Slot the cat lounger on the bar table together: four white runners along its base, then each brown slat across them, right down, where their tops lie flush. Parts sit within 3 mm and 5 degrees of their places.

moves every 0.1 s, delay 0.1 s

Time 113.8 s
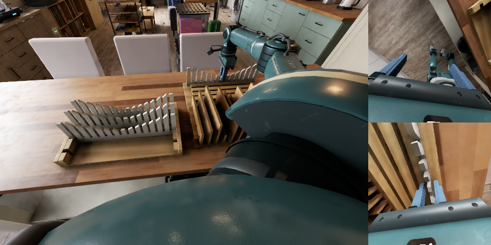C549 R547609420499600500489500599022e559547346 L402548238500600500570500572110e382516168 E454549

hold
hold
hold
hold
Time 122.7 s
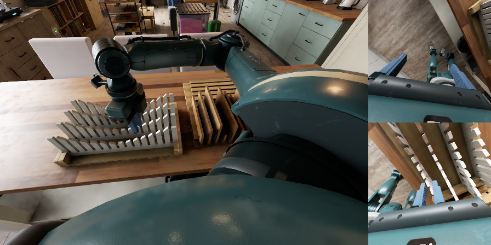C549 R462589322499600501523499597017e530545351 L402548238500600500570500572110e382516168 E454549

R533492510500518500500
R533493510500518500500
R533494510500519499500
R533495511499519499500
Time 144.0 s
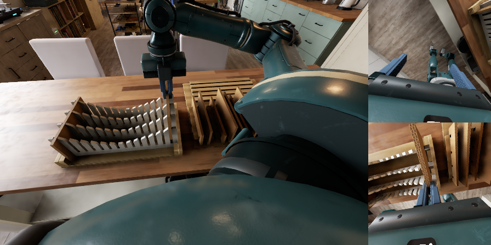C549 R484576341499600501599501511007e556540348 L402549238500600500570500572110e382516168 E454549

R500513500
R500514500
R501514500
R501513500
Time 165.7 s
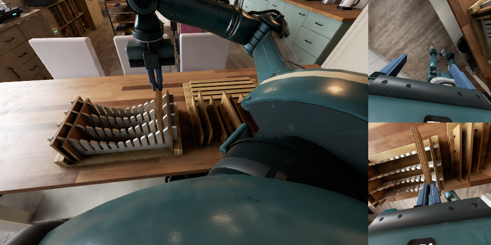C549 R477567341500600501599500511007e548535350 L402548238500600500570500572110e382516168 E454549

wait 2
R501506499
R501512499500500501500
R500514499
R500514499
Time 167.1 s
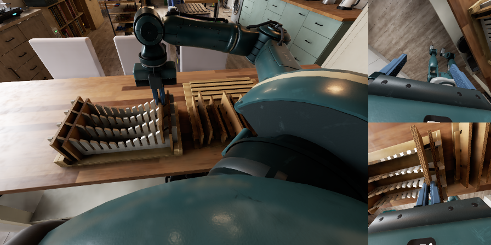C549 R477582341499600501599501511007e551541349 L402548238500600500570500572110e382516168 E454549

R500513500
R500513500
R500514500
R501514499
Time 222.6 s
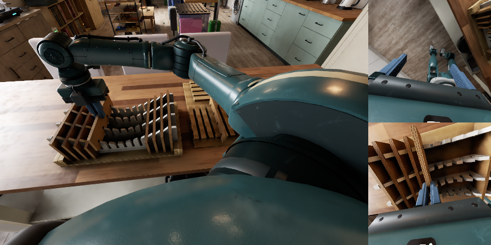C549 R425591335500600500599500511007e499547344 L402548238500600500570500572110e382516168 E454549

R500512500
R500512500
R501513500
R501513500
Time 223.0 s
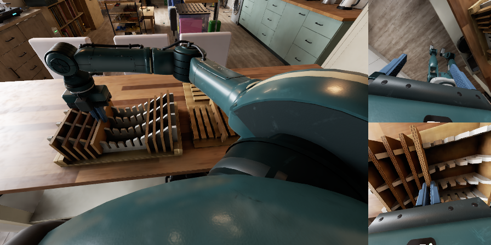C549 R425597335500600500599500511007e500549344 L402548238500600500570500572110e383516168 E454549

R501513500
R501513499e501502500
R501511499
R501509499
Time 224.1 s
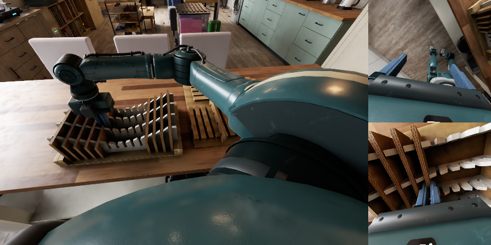C549 R425603335499600500599501511007e500552343 L402548238500600500570500572110e382516168 E454549

hold
hold
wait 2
R500496500500500499500
R501491500
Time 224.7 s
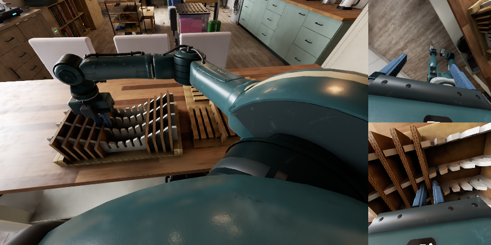C549 R425603335499600500599501511017e500552343 L402548238500600500570500572110e382516168 E454549

R501479500
R503467500
R516467501
R532476503
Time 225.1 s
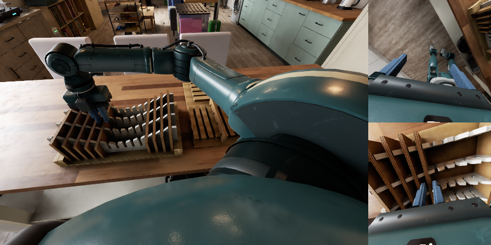C549 R426594335500600500599500511017e500548344 L402548238500600500570500572110e383516168 E454549

R544486504
R551492505
R554496504e551498511
R555497504e555495508
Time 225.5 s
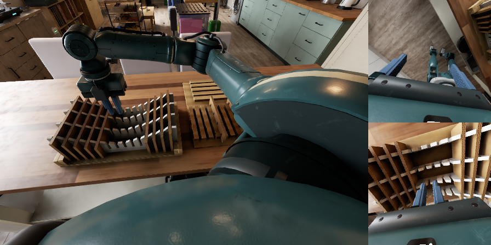C549 R443587337500600500599500511017e516546349 L402548238500600500570500572110e382516168 E454549

R556496504e556495504
R556496505e555499499
R554496505e554498495
R554497505e557495491
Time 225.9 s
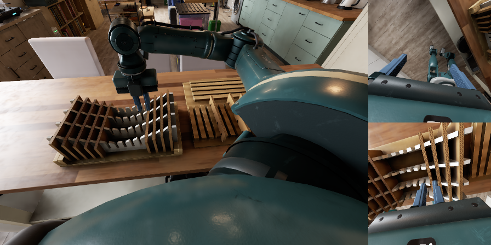C549 R466585338499600500599500511017e539545351 L402548238500600500570500572110e382516168 E454549

R555497504e557493486
R555497504
R556500505
R555503505
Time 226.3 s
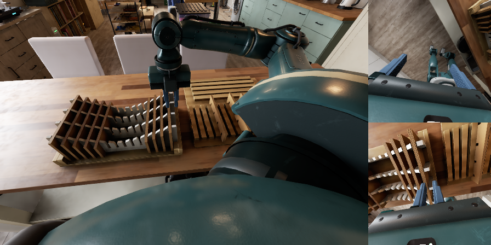C549 R490583340500600500599500511017e563541345 L402547238500600500570500572110e383515168 E454549

R555504505
R554505504
R554505504
R554505505
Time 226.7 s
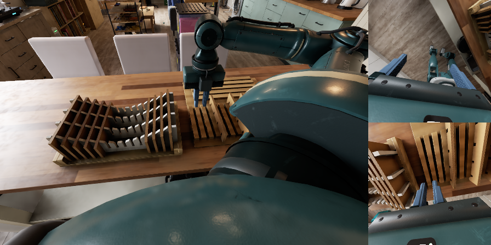C549 R513585342500600500599500511017e587538330 L402547238500600500570500572110e383515168 E454549

R555505505
R555505505
R555506505
R554506505
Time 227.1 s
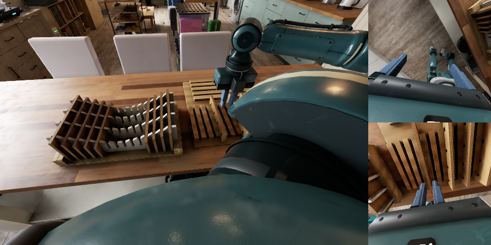C549 R539587344500600500599501511017e604531303 L402547238500600500570500572110e382515168 E454549

R555505505
R554505505
R552505504e507499467
R549505504e505501473
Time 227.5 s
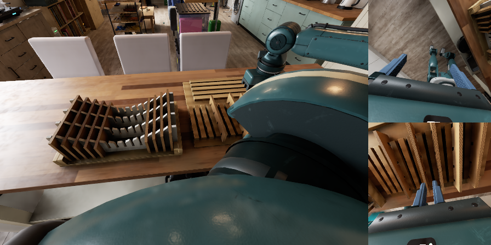C549 R559589346499600500599501511017e608529289 L402547238500600500570500572110e382515168 E454549

R541504504e503500480
R533504503e501500487
R521505502
R510507501
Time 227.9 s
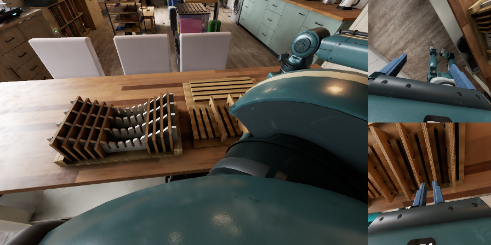C549 R577592347499600500599501511017e609530280 L402548238500600500570500572110e382516168 E454549

R503505500
R500502500
hold
hold
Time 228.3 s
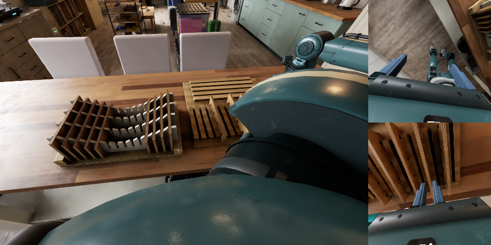C549 R580594347499600500599501511017e610530279 L402548238500600500570500572110e382516168 E454549

hold
R499503505
R499507510
R498511516
R497515519
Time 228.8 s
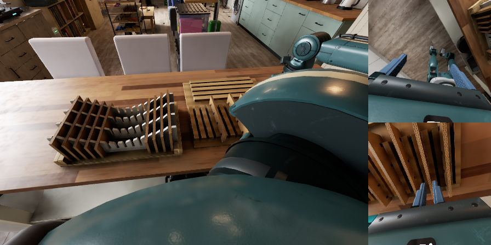C549 R580595349500600500599500511017e609530281 L402548238500600500570500572110e382516168 E454549

R497517516
R499517510501500500500
R500513506
R500509503
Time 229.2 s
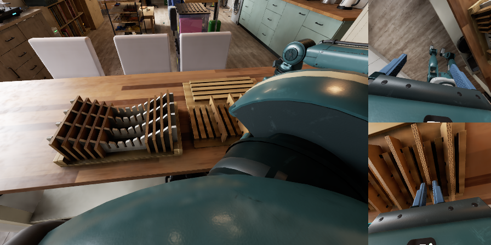C549 R579602356500600500599500511017e608532289 L402548238500600500570500572110e382516168 E454549

R499505501
hold
hold
R500500500500500500483
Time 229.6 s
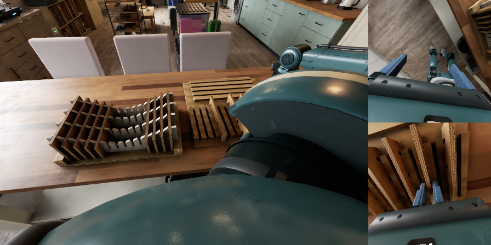C549 R579605357499600500599500511017e608532290 L402548238500600500570500572110e382516168 E454549

hold
hold
hold
hold
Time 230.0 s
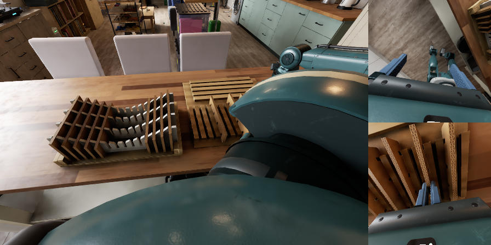C549 R579605357499600500599500511007e608532290 L402548238500600500570500572110e382516168 E454549

hold
R500493500
R500485500e501500496
R498474500e501500496
R493466499e500498498
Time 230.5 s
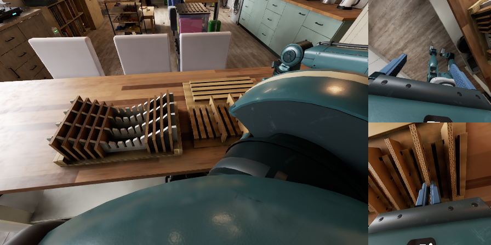C549 R579602357500600500599500511007e608532289 L402548238500600500570500572110e382516168 E454549

R478469497e499498504
R462477494
R451484493
R446488492
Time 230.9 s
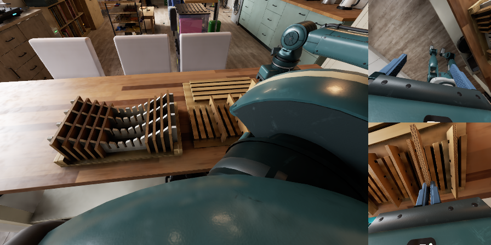C549 R567589355500600501599500511007e607531293 L402548238500600500570500572110e382516168 E454549

R445490492
R445490492
R445490492e484508539
R445490492e479512543
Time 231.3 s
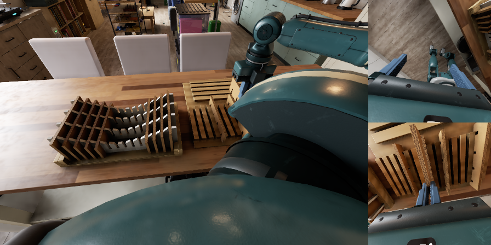C549 R547585352500600501599500511007e604532304 L402548238500600500570500572110e382516168 E454549

R444490491e474510545
R445490491e468509546
R445490492
R445489492
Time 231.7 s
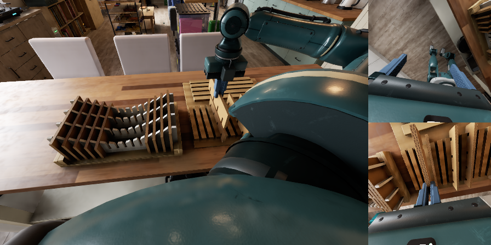C549 R520580348500600501599500511007e588537328 L402548238500600500570500572110e382516168 E454549

R445490492
R446490492
R445490492
R445492491
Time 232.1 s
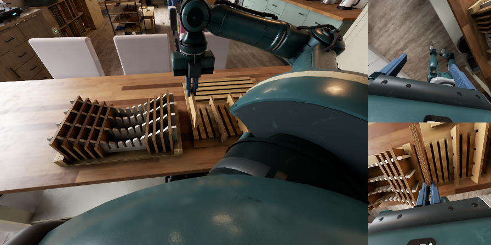C549 R500575345500600501599500511007e572540341 L402548238500600500570500572110e382516168 E454549

R445498491
R446504492e445502514
R449511492e451502509
R454517493
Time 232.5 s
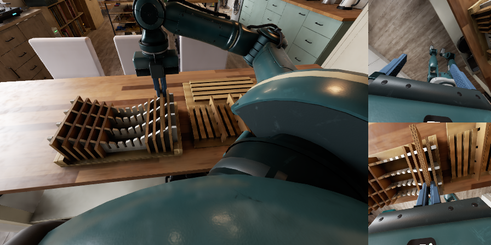C549 R476575342501600500599499511007e547543350 L402548238500600500570500572110e382516168 E454549

R463518494500499501500
R472515496
R483512498
R492510499
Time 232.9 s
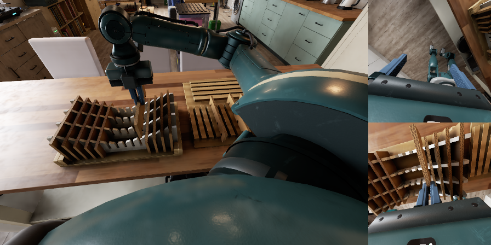C549 R460580339500600500599500512007e531544351 L402548238500600500570500572110e383516168 E454549

R498506500
hold
hold
hold
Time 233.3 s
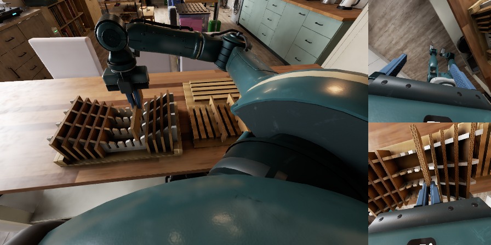C549 R457583339500600500599500512007e530546351 L402548238500600500570500572110e382516168 E454549

hold
R501505499
R501510499500501500500
R501513499
R500513500
R500512500
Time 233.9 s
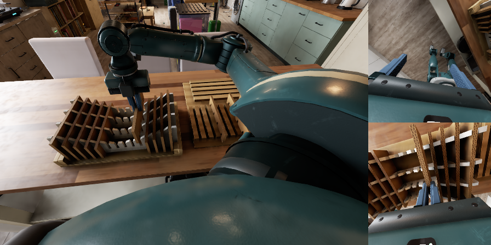C549 R458587339500600500599500511007e530548351 L402548238500600500570500572110e382516168 E454549

R500512500
R500512500
R500513500
R500513500
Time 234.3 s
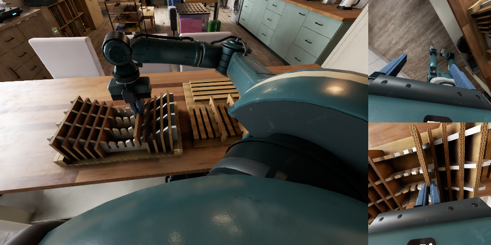C549 R458592339500600500599500511007e531549351 L402548238500600500570500572110e382516168 E454549

R501512500
R501512500500500500500
R501513500
R501513500
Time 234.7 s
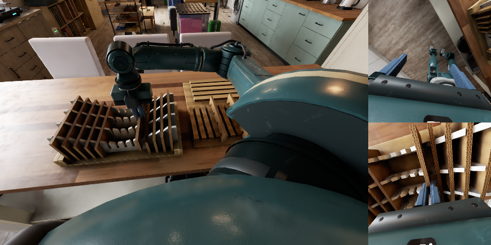C549 R458597339500600501599500511007e531552351 L402548238500600500570500572110e383516168 E454549

R501513500
R501511500
R501509500
hold
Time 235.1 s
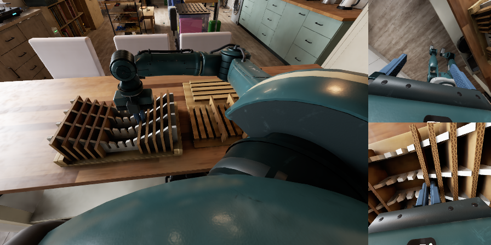C549 R458603339500600501599500511007e532554350 L402548238500600500570500572110e383516168 E454549

R501503500
hold
hold
R500500500
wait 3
R500500500500500500510
hold
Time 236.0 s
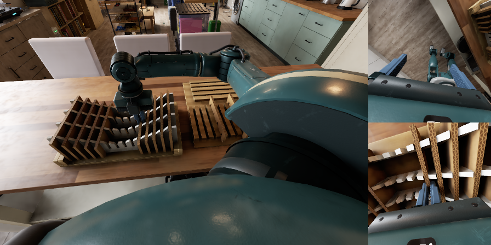C549 R457603339500600501599500511007e532554350 L402548238500600500570500572110e382516168 E454549

hold
hold
R500498500
R501494500
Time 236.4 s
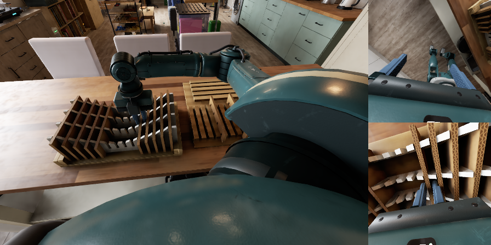C549 R457603339500600501599500511017e532554350 L402548238500600500570500572110e382516168 E454549

R501485500
R501472501
R507464501
R523467502
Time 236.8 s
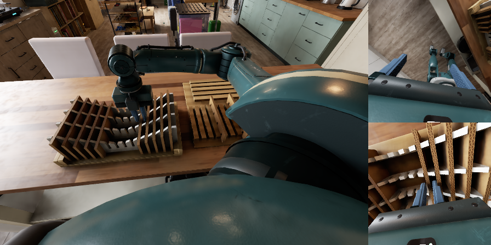C549 R458596339500600501599500511017e531552351 L402548238500600500570500572110e382516168 E454549

R538476502
R547484503
R551489503
R553495503
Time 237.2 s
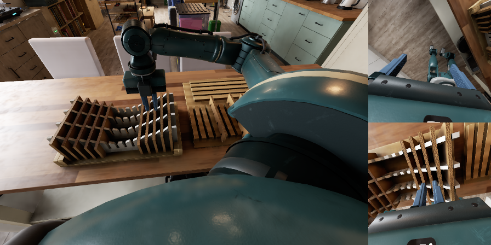C549 R472585340499600501599501511017e545547350 L402548238500600500570500572110e382516168 E454549

R554499503
R554502503
R554505503
R554507503
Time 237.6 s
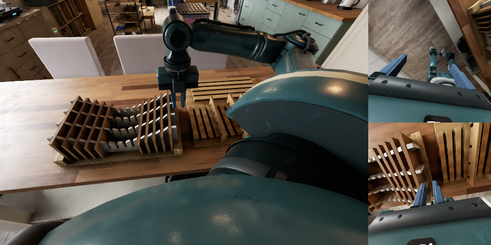C549 R495584341499600501599501511017e569543342 L402548238500600500570500572110e382516168 E454549

R554509503
R554510503
R553510503e539483452
R553510503
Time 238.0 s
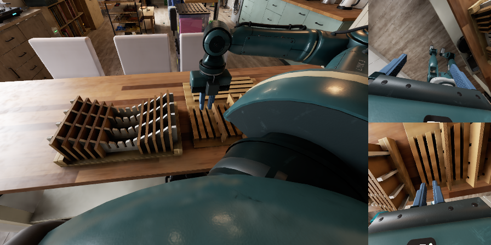C549 R518588342499600501599501511017e591535324 L402548238500600500570500572110e382516168 E454549

R552510504
R550509503500500499500
R544508502
R537508502e509496471
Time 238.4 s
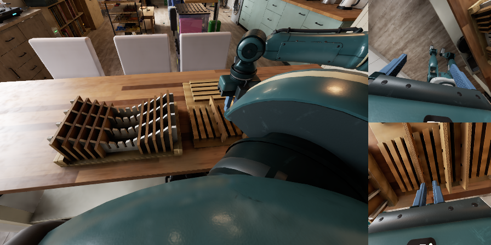C549 R540592343499600501599501511017e603528304 L402548238500600500570500572110e382516168 E454549

R527507502
R514507501
R505507500
hold
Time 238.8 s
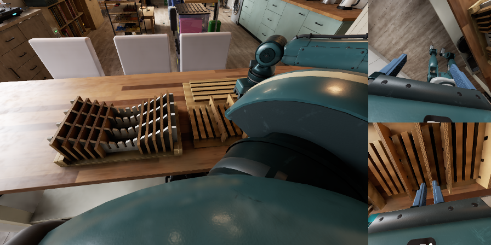C549 R552596344499600500599501511017e606527294 L402548238500600500570500572110e382516168 E454549

hold
hold
R500500500
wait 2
R500503505
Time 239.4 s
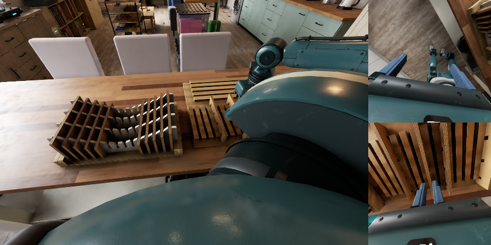C549 R552597344500600500599500511017e607527294 L402548238500600500570500572110e382516168 E454549

R499506511499500500500
R498510518
R497513521
R498516517
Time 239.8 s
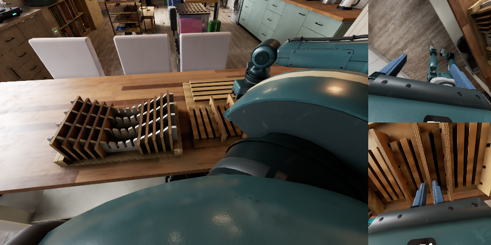C549 R551600349500600499599500511017e605528298 L402548238500600500570500572110e382516168 E454549

R499517511
R500514507
R500510504
R500505501
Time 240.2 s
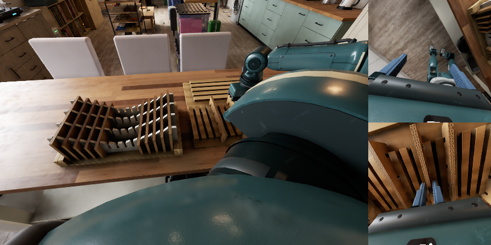C549 R551607354500600499599500511017e603529305 L402548238500600500570500572110e382516168 E454549

R500502500
hold
hold
R500500500500500500483
hold
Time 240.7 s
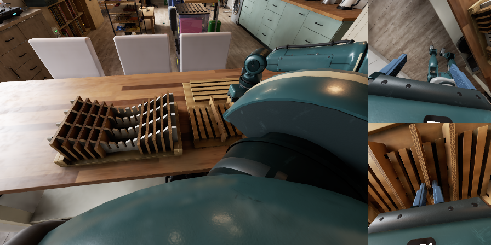C549 R551607354500600500599500511017e603529305 L402548238500600500570500572110e382516168 E454549

hold
hold
hold
hold
R500493500
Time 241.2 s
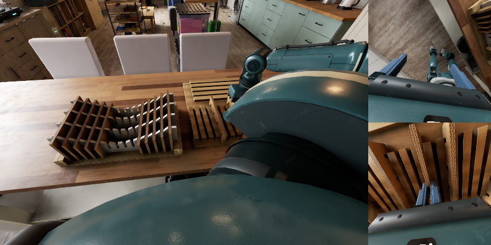C549 R551607354500600500599500511007e603529305 L402548238500600500570500572110e382516168 E454549

R499485500
R497473500
R491465499e502503497
R476468496
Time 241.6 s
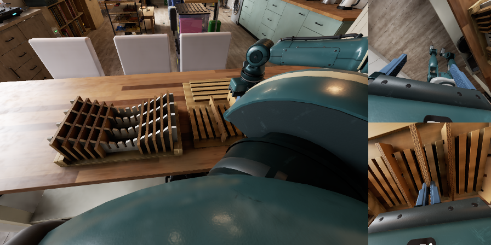C549 R550599354500600500599500511007e603528304 L402548238500600500570500572110e382516168 E454549

R460475494
R450481493
R447484492
R447485491
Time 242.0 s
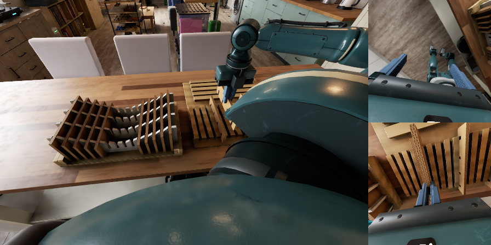C549 R530587351500600500599500511007e597532317 L402548238500600500570500572110e382516168 E454549

R447485491
R447485492
R448485493
R447485492
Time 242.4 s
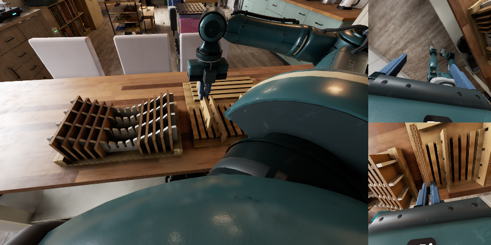C549 R511581348500600500599500511007e586537331 L402548238500600500570500572110e382516168 E454549

R447485491e446509534
R447488492e445505528
R447493492e444504523
R447500491 Le500500500
